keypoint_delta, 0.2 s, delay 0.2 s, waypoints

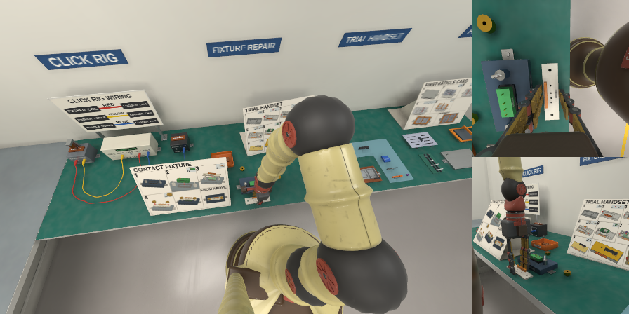R 119 919 274, 0 100 0, 14 0 -99, 37. Base. Camera 940, 0 87 50, 100 0 0

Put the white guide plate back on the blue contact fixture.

R500503499502501488499501510 B500500500
